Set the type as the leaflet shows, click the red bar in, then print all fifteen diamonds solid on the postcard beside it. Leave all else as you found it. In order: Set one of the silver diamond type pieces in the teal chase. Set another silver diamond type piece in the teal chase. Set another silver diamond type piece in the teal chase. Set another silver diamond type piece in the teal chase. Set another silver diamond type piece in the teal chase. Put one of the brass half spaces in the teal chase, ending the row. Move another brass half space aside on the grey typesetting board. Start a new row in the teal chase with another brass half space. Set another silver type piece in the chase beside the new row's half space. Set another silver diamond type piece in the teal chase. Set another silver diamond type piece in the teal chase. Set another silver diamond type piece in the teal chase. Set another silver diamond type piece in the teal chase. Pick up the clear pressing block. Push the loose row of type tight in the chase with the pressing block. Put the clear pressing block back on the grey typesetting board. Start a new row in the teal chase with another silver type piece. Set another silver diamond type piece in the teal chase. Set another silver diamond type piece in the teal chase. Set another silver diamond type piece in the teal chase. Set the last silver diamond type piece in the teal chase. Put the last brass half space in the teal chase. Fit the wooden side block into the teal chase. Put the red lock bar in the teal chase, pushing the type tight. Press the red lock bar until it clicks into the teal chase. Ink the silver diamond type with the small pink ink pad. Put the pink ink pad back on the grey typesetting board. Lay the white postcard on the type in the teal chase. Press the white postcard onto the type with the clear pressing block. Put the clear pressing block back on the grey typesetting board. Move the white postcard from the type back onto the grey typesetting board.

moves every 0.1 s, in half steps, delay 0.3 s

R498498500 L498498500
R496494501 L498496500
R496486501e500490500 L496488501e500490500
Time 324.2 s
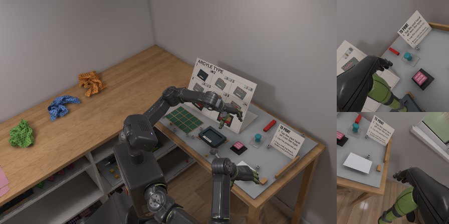C543 R543814469500600500592500540096t515488623i521606624m504606625r487607622l472604602e507805396 L544813562500600500408500460096t515512623i521394624m504394625r487393622l472396602e470794601

R496476503e500478500 L496476501e500478500
R498466502e500468498 L496466503e500468500
R498458500e500462500 L498458502e500462500
R498450500e500456502 L498450500e500454498
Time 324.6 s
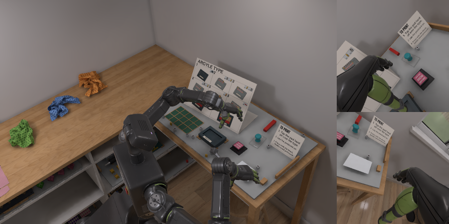C543 R543812469500600500592500540096t515488623i521606624m504606625r487607622l472604602e507803396 L544811562499600500408500460096t515512623i521394624m504394625r487393622l472396602e470792601

R496446501e503454504 L498446500e501452496
R496448501e502454502 L496448501e500454498
R498454502e500456500 L496454501e500456500
R498456502e500458500 L496458501e500458500
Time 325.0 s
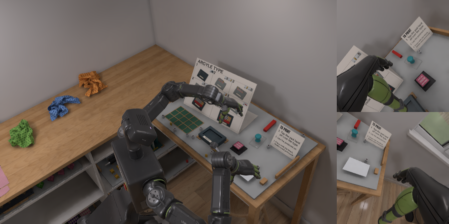C543 R543802469500600500592500540096t515488623i521606624m504606625r487607622l472604602e508793396 L544801562499600500408500460096t515512623i521394624m504394625r487393622l472396602e470782601

R496456501e500458500 L498456500e500458500
R496454501e500458500 L498454502e500458500
R496456501e500458498 L496456501e500460500
R496456501e500458500 L496458501e500460500
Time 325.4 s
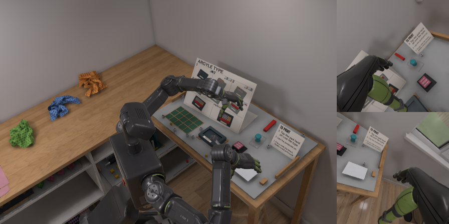C543 R543792469500600500592500540096t515488623i521606624m504606625r487607622l472604602e508784396 L544792562499600500408500460096t515512623i521394624m504394625r487393622l472396602e470773601

R496456501e500458500 L496456501e500458500
R498454502e500456500 L498454502e500456500
R498454502e500456500 L498454502e500456500
R496456501e500458500 L496456501e500458500
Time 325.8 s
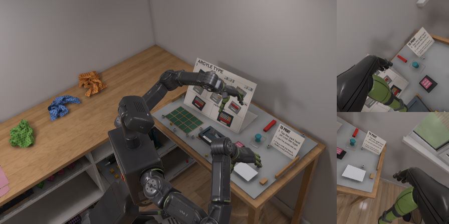C543 R543783469500600500592500540096t515488623i521606624m504606625r487607622l472604602e508775396 L544782562499600500408500460096t515512623i521394624m504394625r487393622l472396602e470764601

R496454501e500458500 L496454501e500458500
R496454501e500456500 L496454501e502458500
R496452501e500456500 L496454501e502456500
R496452501e500456500 L496454501e500454500
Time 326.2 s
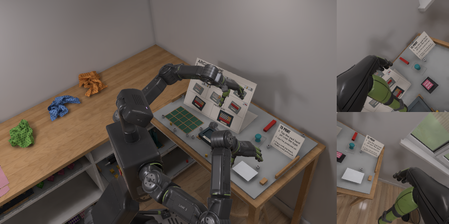C543 R543775469500600500592500540096t515488623i521606624m504606625r487607622l472604602e508768396 L544774562499600500408500460096t515512623i521394624m504394625r487393622l472396602e470757601

R498456500e500456500 L496456503e500456500
R498460502e498458498 L496460501e500460500
R496468503e497464496 L496468501e502468502
R496478501e499476496 L496478501e502478502
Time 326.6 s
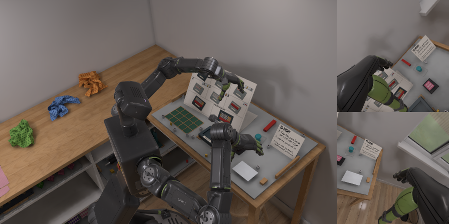C543 R543764469500600500592500540096t515488623i521606624m504606625r487607622l472604602e508756396 L544763562499600500408500460096t515512623i521394624m504394625r487393622l472396602e470745601

R496488501 Le502488500
L498496502
hold
L496494501
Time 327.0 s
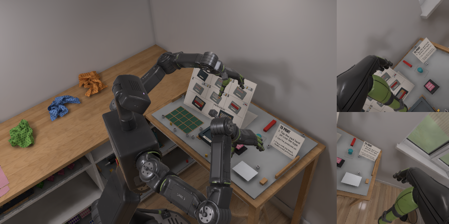C543 R543760469500600500592500540096t515488623i521606624m504606625r487607622l472604602e507750395 L544759562499600500408500460096t515512623i521394624m504394625r487393622l472396602e470739601

hold
hold
Li499500500m500504500
Li498500500m500524497r500516501l500505502
Li496500500m501550480r500543492l502529507
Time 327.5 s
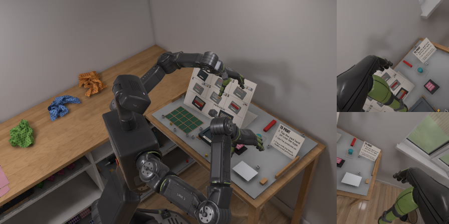C543 R543760469500600500592500540096t515488623i521606624m504606625r487607622l472604602e507750395 L544759562499600500408500460096t515512623i521394624m504394625r487393622l472396602e470739601

Li495500500m502554456r502562465l506558491
Lm502534457r503548448l507558463
Lm501512474r502522458l505532455
Ll501507470
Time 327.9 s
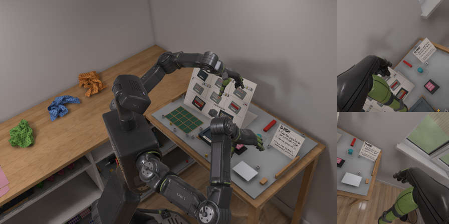C543 R543760469500600500592500540096t515488623i521606624m504606625r487607622l472604602e507750395 L544759562499600500408500460083t515512623i518395624m505434614r487425619l473415608e470739601

Lm500501495l500500490
L496500501t500497501i500503501r500499496l500500494
L489514494500494500500t500488501i500512501
L477534486500488500500t500489501i500512501
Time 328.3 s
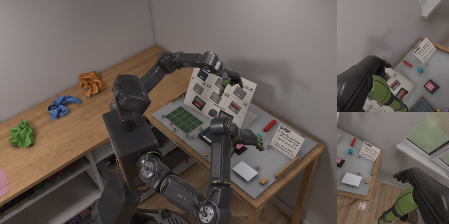C543 R543760469500600500592500540096t515488623i521606624m504606625r487607622l472604602e507750395 L544759562499600500408500460071t515512623i515396624m506456578r490461570l478461564e470739601

L470562479500482500500t500487500i500511499
L469586477500478500500t500489500i500510500
L469606475500476500500t500488500i500511500e511534502
L469616475500476500500t500487500i500512500e512530498
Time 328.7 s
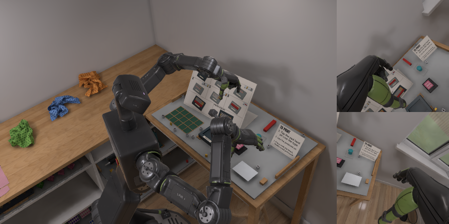C543 R543760469500600500592500540096t515488623i521606624m504606625r487607622l472604602e507750395 L541766559500600500412500453051t515500624i515410626m506456575r490460566l478461559e470742602

L467620476498474500500t500489500i500511500e517538493
L469620475498474500500t500490500i500512500e522540486
L469622475500476500500t500491500i500510500e525536479
L469620475500476500500t500491500i500506500e528542473
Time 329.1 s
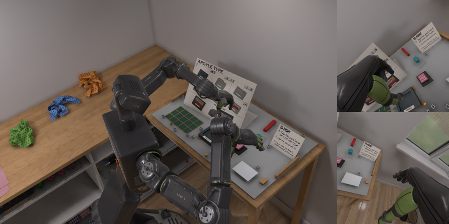C543 R543760469500600500592500540096t515488623i521606624m504606625r487607622l472604602e507750396 L535791553500600500422500437029t515485624i515424626m506456575r490460566l478461559e473750602

L469618475500476500500t500495499i500508498m500500499r500500499
L469618477500474500500t500499500i500502500m500500499r500500499
L472604479500476500500t501493498i501509498
L474588478500480500500t502479494i503519493m500500497r500499498l501499498
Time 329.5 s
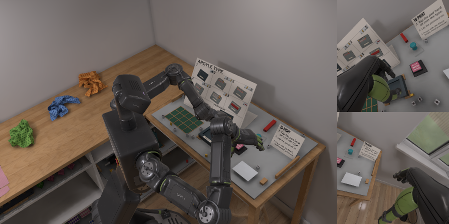C543 R543760469500600500592500540096t515488623i521606624m504606625r487607622l472604602e507750395 L529818548500600500434500424014t515474624i516434625m506456574r490460566l478461559e478759597

L476566482500484500500t500498500i500501500m500500501r500500501l501500500
L479548486500486500500t499505502i498490503r500500501
L484526491
L493508495500496498500
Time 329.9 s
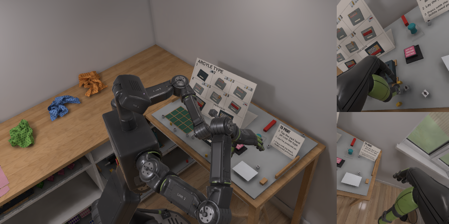C543 R543760469500600500592500540096t515488623i521606624m504606625r487607622l472604602e507750396 L524836543500600500446500416000t517462621i517448621m506456572r490459565l479461558e482770592

hold
L498498502500500500500t500501500
hold
hold
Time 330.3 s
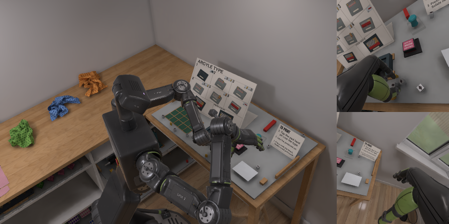C543 R543760469500600500592500540096t515488623i521606624m504606625r487607622l472604602e507750396 L522841541501600501451501413011t515472624i515435626m506456575r490460566l479461559e483775588

L504506501498498500500
L512516500498496500500
L510522500500494500500
L502522502
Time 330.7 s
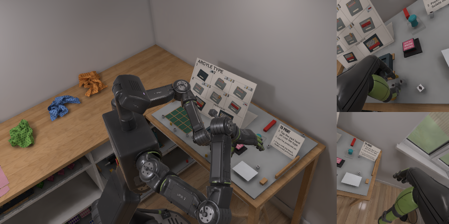C543 R543760469500600500592500540096t515488623i521606624m504606625r487607622l472604602e507750396 L522842542500600500451500413011t515472624i515435626m506456575r490460566l479461559e483775588

L498518500
L498514500500498500500
L498508500
L496504501
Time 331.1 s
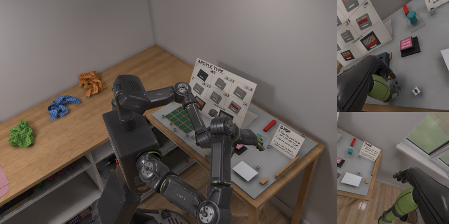C543 R543760469500600500592500540096t515488623i521606624m504606625r487607622l472604602e507750396 L524846542500600500453500412011t515472624i515435626m506456575r490460566l479461559e483777587

hold
hold
L498498502t500497500i501505500
Lt500495500i501506500
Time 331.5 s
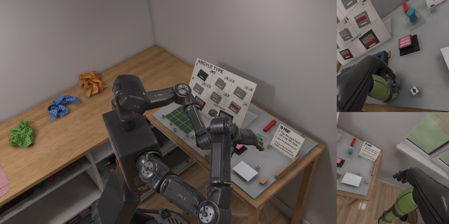C543 R543760469500600500592500540096t515488623i521606624m504606625r487607622l472604602e507750396 L524848541500600500454500411011t515472624i515435626m506456575r490460566l479461559e483779586

Li501507500
Lt500496500i500507500
Lt499496500i500506500
Lt500496500i500502499
Lt500497499i501506498m500500499
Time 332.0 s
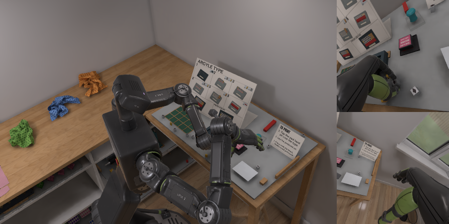C543 R543760469500600500592500540096t515488623i521606624m504606625r487607622l472604602e507750396 L524848542500600500454500411005t515468624i516440626m506456574r490460566l479461559e483779586

Lt501493498i502510497m500500497r500500497l500499498
Ll501500497
Lt501492498m500500497r500500497l501500497
Lm500500497r500500497l501500498
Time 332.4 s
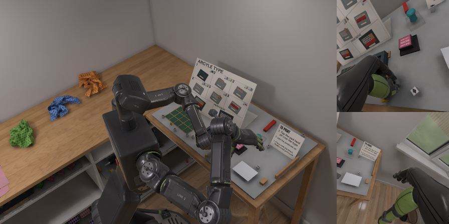C543 R543760469500600500592500540096t515488623i521606624m504606625r487607622l472604602e507750396 L524848542500600500454500411002t515467625i516443626m506456574r490460566l479461559e483779586

Lm500500497r500500497l500500498
Lm500500497r500500497l500500498
hold
Lm500500497r500499498l500499498
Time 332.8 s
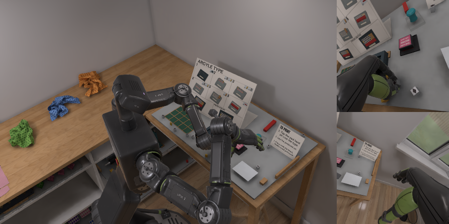C543 R543760469500600500592500540096t515488623i521606624m504606625r487607622l472604602e507750396 L524848542500600500454500411001t515467625i517444626m506456570r490460562l479461556e483779586

L496498501
L494498501
Lm500499498r500499499l500499499
hold
hold
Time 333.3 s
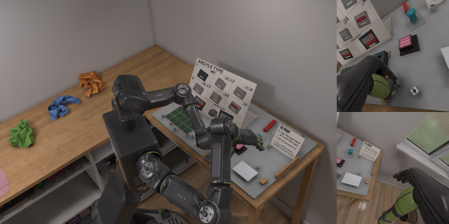C543 R543760469500600500592500540096t515488623i521606624m504606625r487607622l472604602e507750396 L524848541500600500454500411001t515467625i517444626m506456566r490459559l479460553e483779586

L498476502
L497456507500502498500
L492452534500512498500
L488458565500520500500
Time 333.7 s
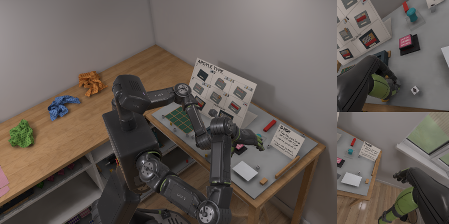C543 R543760469500600500592500540096t515488623i521606624m504606625r487607622l472604602e507750396 L524848542500600500454500411002t515467625i517444626m506455564r490459558l478459552e483779586

L485464594500526500500e444466592
L483470607500526500500
L483478607500526500500t502492497r499499499
L484484601500524500500
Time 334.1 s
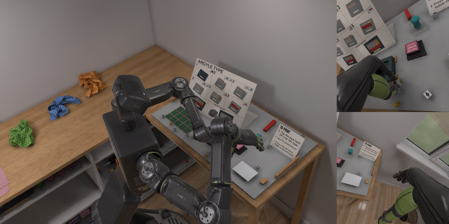C543 R543760469500600500592500540096t515488623i521606624m504606625r487607622l472604602e507750396 L523839551500600500445501416002t515467625i517444626m506455564r490459558l478459552e476770601

L486490588500522500500
L489494573500520500500
L490504555500516500500
L493508540500512498500
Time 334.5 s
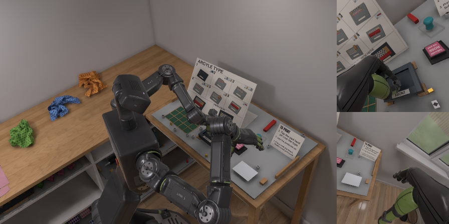C543 R543759470500600500592500540096t515488623i521606624m504606625r487607622l472604602e507750395 L519835574500600500430500428002t516467624i517444626m506455564r490458557l478459552e458765618

L494506521
L495502507500502500500
L498498500
hold
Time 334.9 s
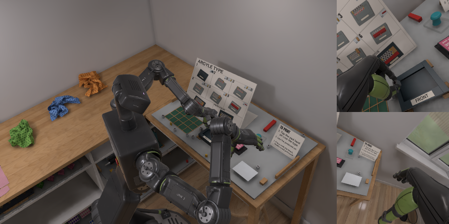C543 R543759469500600500592500540096t515488623i521606624m504606625r487607622l472604602e507750395 L518836584500600500423500436002t516467624i517444626m506455564r490458557l478459552e450765624

L500498500
L500510500500494500500
L502522502500492500500
L502526502500494500500
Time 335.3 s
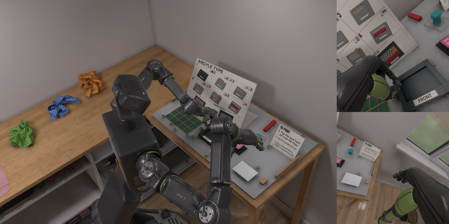C543 R543760469500600500592500540096t515488623i521606624m504606625r487607622l472604602e507750395 L518836585500600500422500437002t516467624i517444626m506455564r490458557l478459552e449765624

L502526500
L500520502
L499512506
L499502508
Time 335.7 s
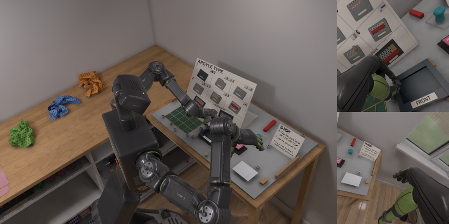C543 R543760469500600500592500540096t515488623i521606624m504606625r487607622l472604602e507750395 L519840585500600500425500434002t516467624i517444626m506455564r490458557l478459552e451767623

L498500509
hold
L496500503t501494499i500506498
Lt500498500i500502500
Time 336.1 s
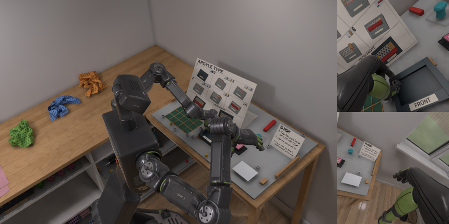C543 R543759469500600500592500540096t515488623i521606624m504606625r487607622l472604602e507750395 L519843586500600500425500434002t516467624i517444626m506455564r490458557l478459552e451769623

Lt500501500i500499500
Lt500503500i500497500
Li500497499
Lt500502500
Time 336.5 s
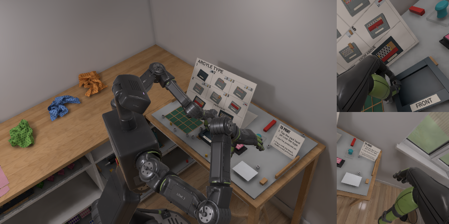C543 R543760469500600500592500540096t515488623i521606624m504606625r487607622l472604602e507750395 L519844586500600500425500434003t516467624i516443627m506455564r490458557l478459552e451769623

Lt500499500i500495500m500500502r500500502l500500502
Lt499498500i499497500m500502504
Lm500501503r500502506l501502505
Lm500502505
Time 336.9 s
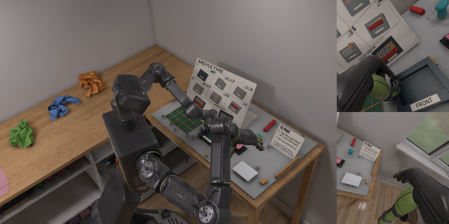C543 R543759469500600500592500540096t515488623i521606624m504606625r487607622l472604602e507750395 L519844586500600500425500434007t516470624i516441626m506455564r490458557l478459552e451769623

Lt500499500r500501504l501501504
Lr500500502
Lm500500502l500500501
Lm500499502
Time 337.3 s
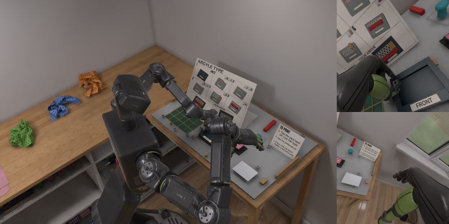C543 R543760469500600500592500540096t515488623i521606624m504606625r487607622l472604602e507750395 L519844586500600500425500434006t515469624i515438626m506457569r490460563l479461557e451769623

Ri499500500m500493500r500499500
Ri497500500m500467494r500480501l501492504
Ri495500500m501445473r501448487l503463506
Ri495500500m502449457r502438457l507439486
Rm502473461r502459447l506447460
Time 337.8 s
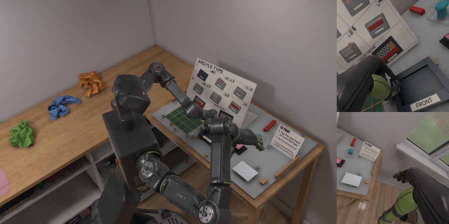C543 R543760469500600500592500540096t515488623i521606624m504605625r487606622l472604602e507750395 L519844586500600500425500434005t515468624i515438626m506457572r490460565l478461558e451769623

Rm501492478r502486461l505474456
Rm500497492r501498488
Rm500499495r500500498
Rr500500498
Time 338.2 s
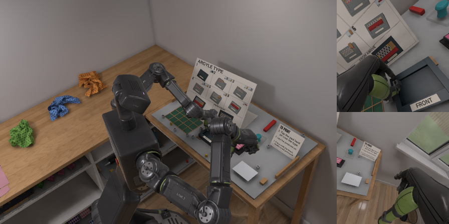C543 R543759469500600500592500540072t515488623i515605624m506544582r489540575l479539579e507750395 L519844586500600500425500434006t515468624i515438626m506457573r490460565l478461558e451769623

Rr500500498l500500498
Rr500500498
Rr500500498l500500498
Rl500500498 Lt500499500
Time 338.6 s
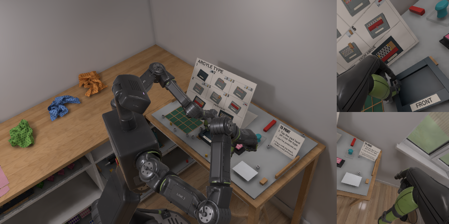C543 R543759469500600500592500540072t515488623i515605624m506543575r490540568l479539563e507750395 L519844586500600500425500434006t515468624i515438626m506457573r490460565l478461558e451769623

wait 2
Lt500499499
R496500503t500505502i500490502 L496494501
R493510520502494500500t500512502i500483502 L492478503
R489526541502486502500t500511501i500484501 L485460509500502498500
R484550558504478501500t500512500i500489500 L465444523500510498500t500501501
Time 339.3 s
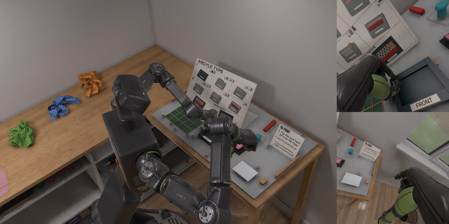C543 R543760469500600500592500540071t515488623i515605624m506543575r490540566l479539560e507750395 L519844586500600500425500434005t515468624i515438626m506457573r490460565l478461558e451769623

R484572566507472503500t500509500i500489500 L444434539500518500500m500500501r500500501l500500501
R482592568507470503500t500511500i500488500 L431422547500522500500
R482602568507470503500t500511500i500489500 L427414548500522500500
R482608568507470503500t500510500i500488500e517526513 L429408547500522500500
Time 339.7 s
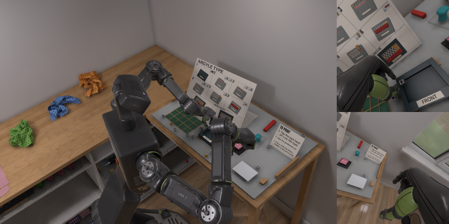C543 R541768479499600502586500551047t515502625i515586626m506543575r490540566l479539560e510753397 L514835590501600500422501437005t515468624i515438626m506457573r490460565l478461558e439763628

R486612566505470505500t500509500i500492500 L431406547500522500500l501500500
R486612566505470505500t500509500i500494500 L433406547498522500500
R485612564507472505500t500510500i500496500 L433406547498522502500
R485612564507472503500t500503499i500494499 L431406547500522502500
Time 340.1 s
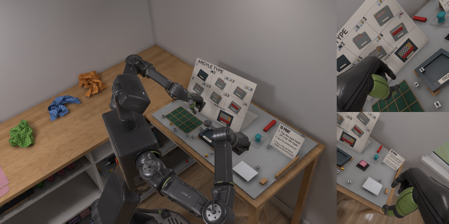C543 R537787492495600505575500567030t515514625i515573626m506543575r490540566l479539560e512757399 L501819599501600501414501449005t515468625i515438626m506457574r490460565l478461559e418759633

R487612563505470503500t501515496i502481495m500500498r500501498l500501498 L429408547500520500500
R486610566505470505500t500504499i500495499m500501500r500501500l500500499e534544553 L430414549500520500500
R485606564505470505500t501516496i502488496m500500498r500501498l500500498e532544561 L430420549500522502500
R486590559503472506500t499497502i498511503m500500501r500500501l500500501e529540560 L435434546500520502500e462522482
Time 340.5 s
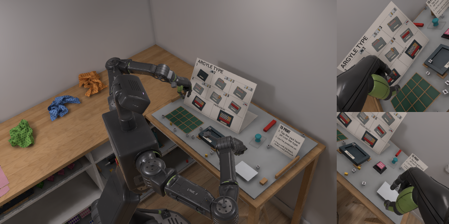C543 R534814507489599507556500583015t515524624i515564625m506543575r490540566l479539560e521768409 L484796611501600500406501465005t515468625i515438626m506457574r490460565l479461559e388763630

R487576553503476504500 L440450541500518502500e473526487
R490554545503482504500 L449470532500514502500e482522489
R492534536502486502500i500504500 L462484523500510500500e480518489
R495518519 L478496512e491510494
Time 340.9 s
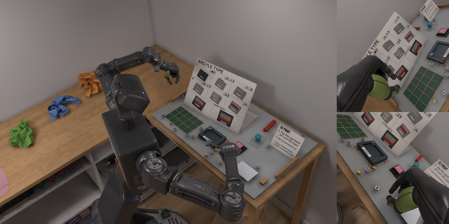C543 R530835521482598506537501593003t515533623i516559624m506543574r490540565l478539559e527777421 L470781621501600500402501480005t515468625i515438626m506457574r490460565l479461559e378768626

R497506505502498500500 L492498503500502502500
hold
hold
hold
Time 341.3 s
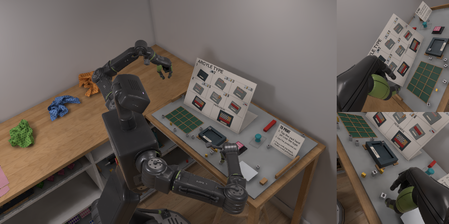C543 R529841527481598506529500596011t515528624i515565625m506543575r490540566l478539560e529779427 L463778626501600499401501486005t515468625i515438626m506457574r490460565l479461559e376771624

hold
R499496496
L499498496
R499496496
hold
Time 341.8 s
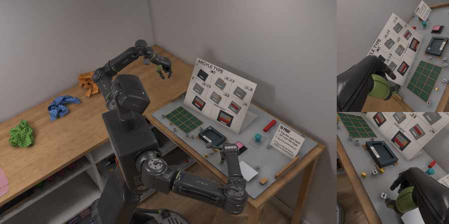C543 R529842527480598506529500596012t515528624i516566625m506543575r490540566l478539560e529779427 L463778626500600500401500486005t515468625i515438626m506457574r490460565l479461559e376771625

L499496496
hold
R492502499
R482510501500502500500
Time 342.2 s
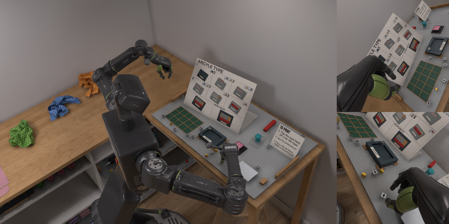C543 R529841527481598506529500596012t515528624i516566625m506543575r490540566l478539560e529779427 L464778626500600500401500486005t515468625i515438626m506457574r490460565l479461559e376771625

R480518502
R487522498500502500500
R495520497
R500516498
R502512498
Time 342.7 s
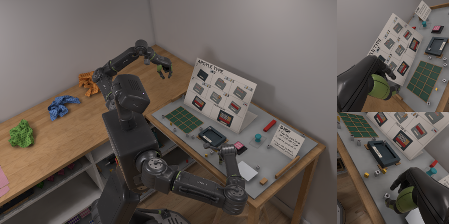C543 R526844528480598506530500595012t515528624i516566625m506543575r490540566l478539560e529781427 L463778626500600500401500486005t515468625i515438626m506457574r490460565l479461559e376771625

R500506498
R498502498
hold
hold
